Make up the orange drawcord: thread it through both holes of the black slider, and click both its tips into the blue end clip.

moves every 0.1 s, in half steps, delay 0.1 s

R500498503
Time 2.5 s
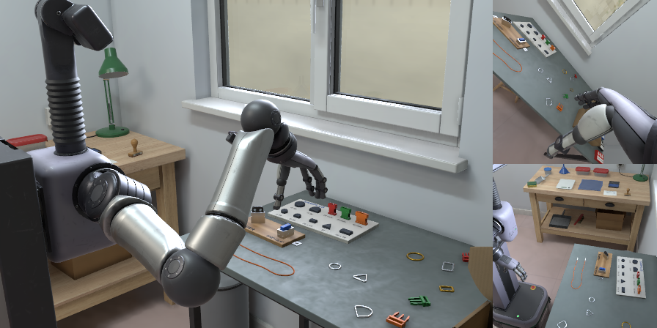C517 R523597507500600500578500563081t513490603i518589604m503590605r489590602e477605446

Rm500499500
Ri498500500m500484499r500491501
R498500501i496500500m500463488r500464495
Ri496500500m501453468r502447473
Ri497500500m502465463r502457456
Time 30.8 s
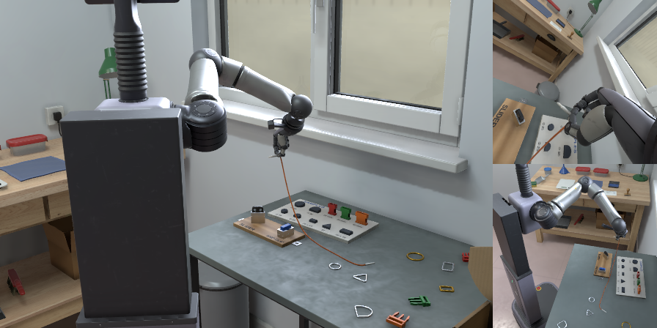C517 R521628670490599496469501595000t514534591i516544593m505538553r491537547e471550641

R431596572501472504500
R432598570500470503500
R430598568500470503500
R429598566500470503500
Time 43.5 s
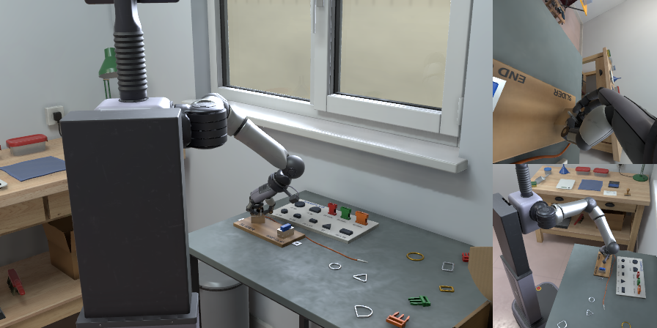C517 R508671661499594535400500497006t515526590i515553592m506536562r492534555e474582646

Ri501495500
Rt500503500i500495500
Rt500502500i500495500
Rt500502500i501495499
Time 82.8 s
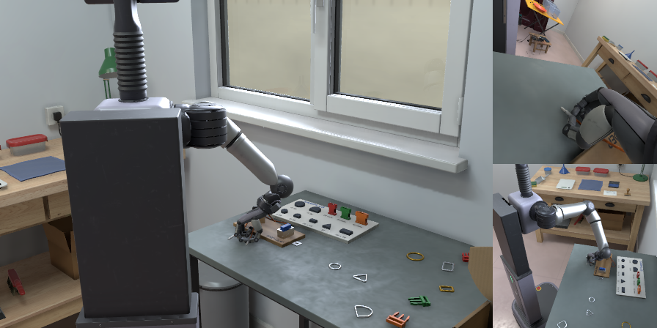C517 R497683634495597475402500521000t515531588i516544590m506536561r492534554e472589645

Rt503522485i505479483m500500497r500500498
Rt504523484i506479482r500500498
R499502498i506478481m500500497r500500498
Rt504524482i506478480r500500498
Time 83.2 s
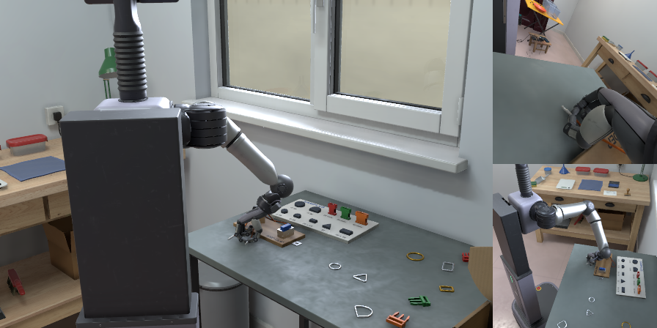C517 R497683634495597475402500521000t515532589i516543591m506537557r492534551e472589645

hold
Rm500500498r500501498
hold
hold
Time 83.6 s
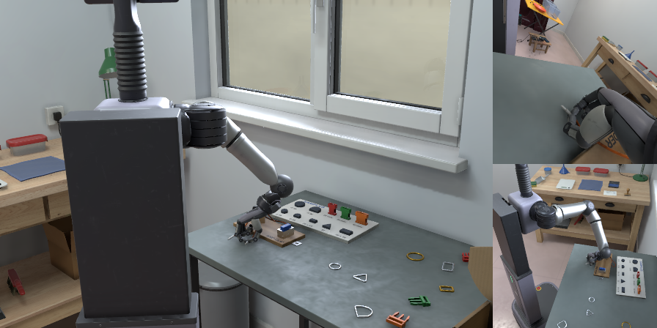C517 R497683634495597475402500521000t515532589i516543591m506537555r492534549e472589645

Rm500501499r500501499
hold
hold
hold
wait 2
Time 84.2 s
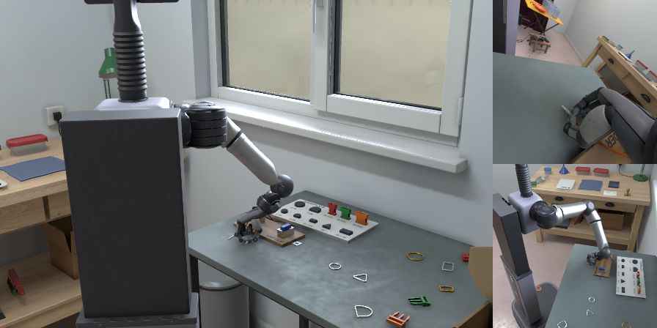C517 R497683634495597475402500521000t515532589i516543591m506538553r492536547e472589645

hold
hold
hold
hold
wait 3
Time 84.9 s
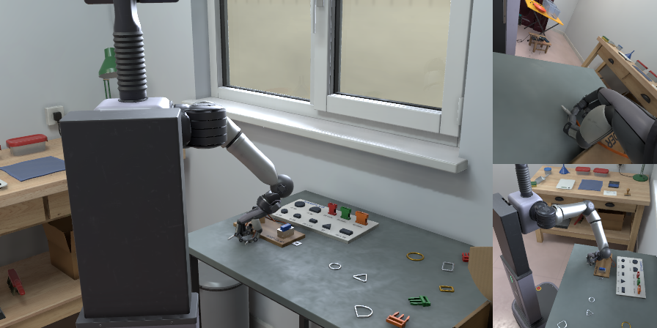C517 R497683634495597475402500521000t515532589i516543591m506538553r492536547e472589645

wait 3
R499492498
R500482497502500499500
R503470498509498499500
R506462498521498495500t503521485i505479482m500501499r500501499
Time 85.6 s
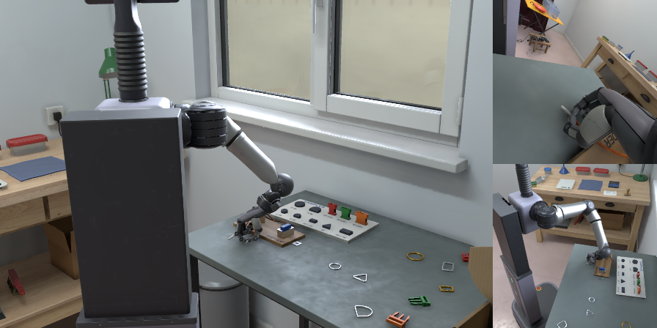C517 R497681634495597475402500521000t515532590i516543592m506538553r492536547e471588645

R514452500537496494500t502518489i504482487m500501498r500501498
R523444498552494491500t501514492i503486490
R528436498565494489500t501513493
R530432498571492487500i503486490
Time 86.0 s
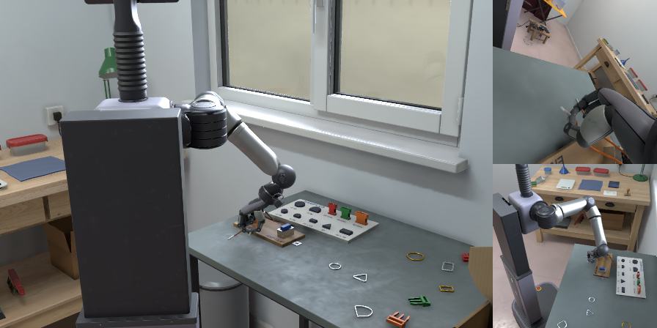C517 R500673635499600498402500518000t515532590i516543593m506539551r492537546e472581646

R532434497574492487500
R536438499574492487500m500499501r500500501e554476497
R542446500575492489500e585482489
R548456503575492489500e620472477
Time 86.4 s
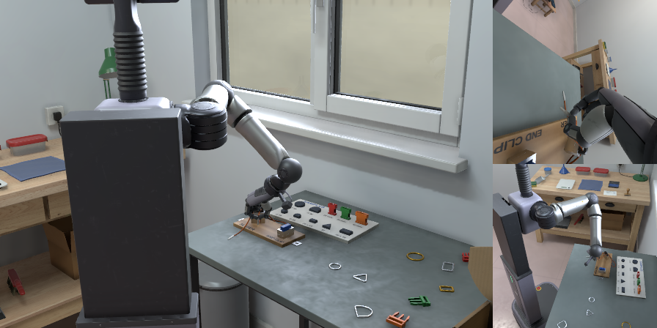C517 R506662636505592540401500514000t514532591i516543593m506538552r492537546e478573646

R554470504576492491500e654470458
R561482506575492492500e671480434
R565492509576492493500e672498414
R567500512573492493500e662510397
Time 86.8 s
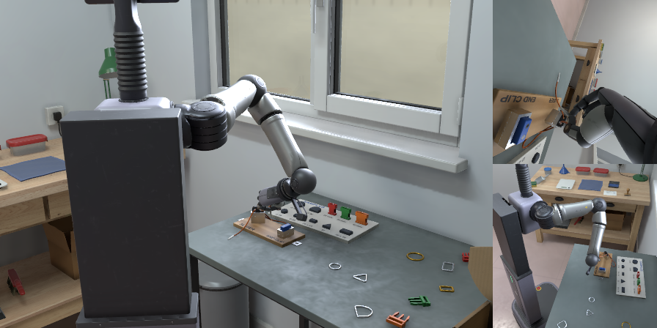C517 R516657638507565575400500509000t514532591i516543593m506538552r492537546e501569640

R558512510563494495500e633526400
R549520507550496494500e604536405
R532530504531498495500e571536426
R516536501e545536449
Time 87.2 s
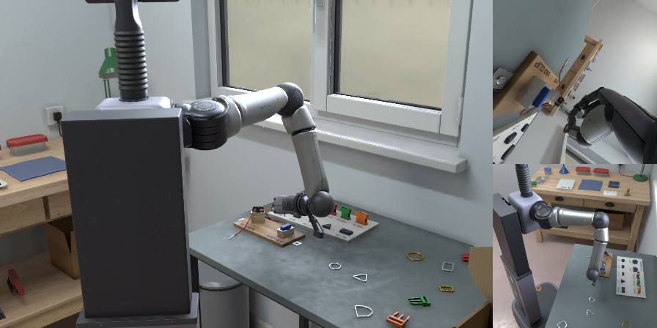C517 R526658641505534594400500505000t514532591i516544593m506538552r492537546e525572624

R506528501506500498500
R500514500
R497504500500500500500
R497500500
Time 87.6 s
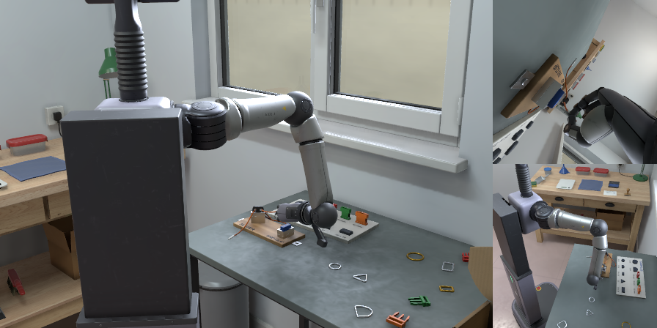C517 R527662641505529595400500505000t514532591i516544593m506538552r492537546e531577617

hold
hold
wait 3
R497498502
hold
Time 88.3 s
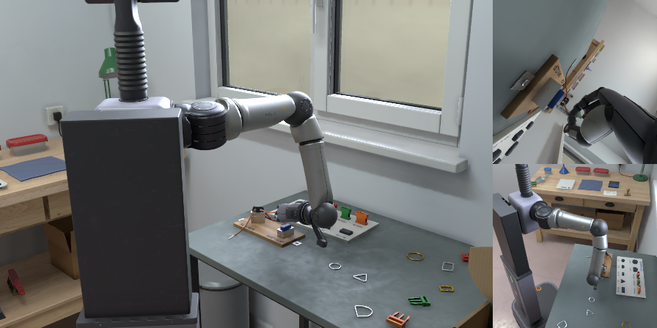C517 R527662641505530595400500505000t514532591i516544593m506538552r492537546e531577617

hold
R497500500
hold
hold
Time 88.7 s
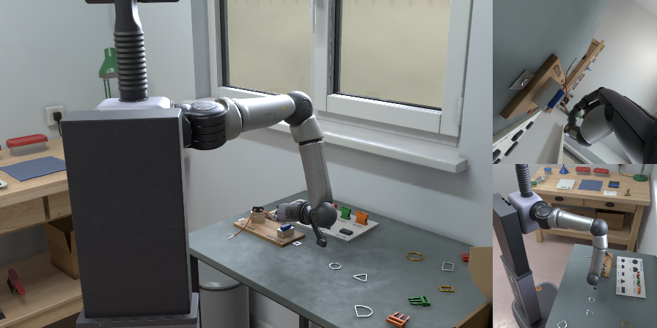C517 R527662641505530595400500505000t514532591i516544593m506538552r492537546e531577617

hold
hold
hold
hold
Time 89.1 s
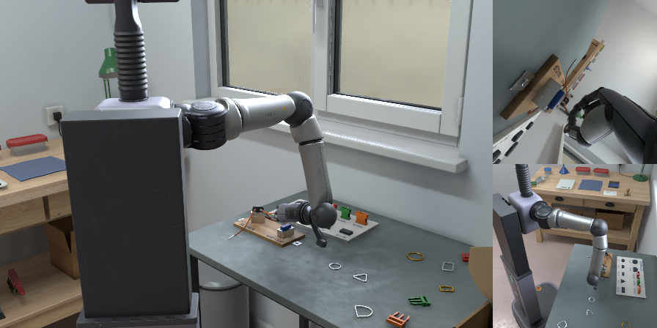C517 R527662641505530595400500505000t514532591i516544593m506538552r492537546e531577617

hold
hold
hold
hold
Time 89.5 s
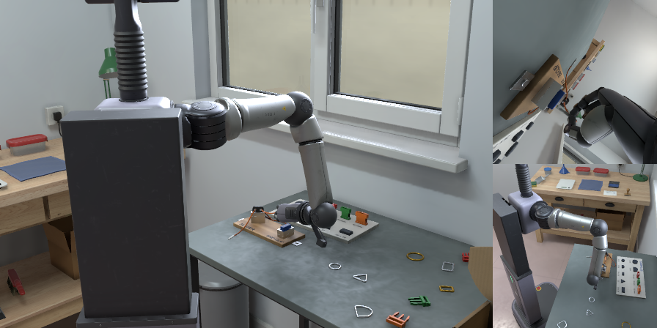C517 R527662641505530595400500505000t514532591i516544593m506538552r492537546e531577617

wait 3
R499504498
R499510498
R499512498
R500510500
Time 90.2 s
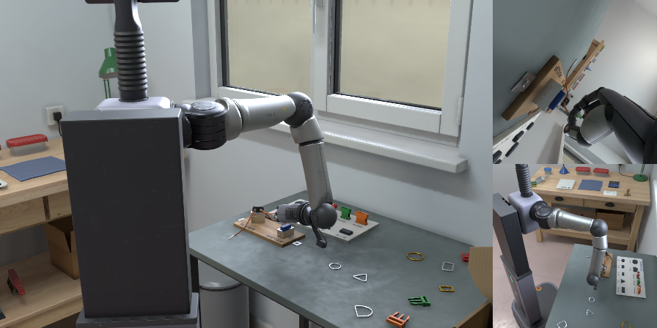C517 R527663641505530595400500505000t514532591i516544593m506538552r492537546e531578617

R499508498
R497506500
hold
Rt503516490i504484487
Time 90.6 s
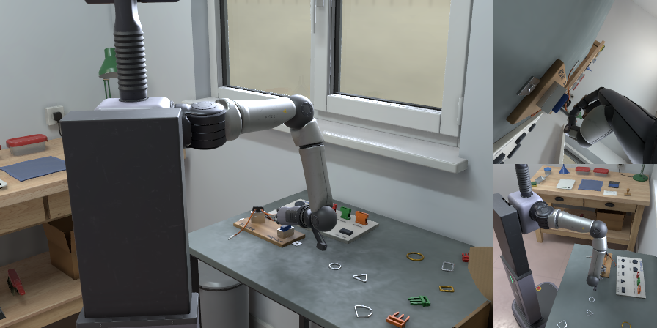C517 R527665641505530595400500505000t514532591i516544593m506538552r492537546e531579616

R500502500t504519487i505482484
Rt504521485i505480481
Rt505523483i506478479
Rt506525481i507476476
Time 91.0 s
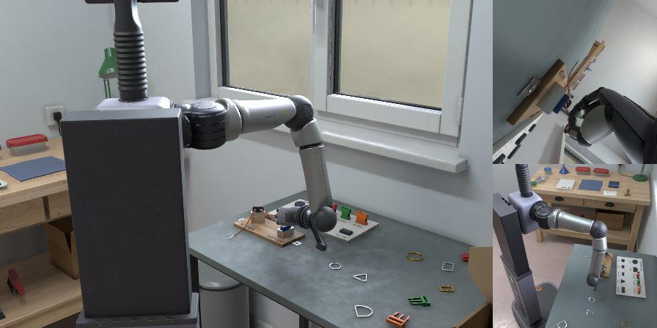C517 R527665641505530595400500505000t514532591i516544593m506538552r492537546e531579616

Rt506525480i507476475
R499502498
R499504498
hold
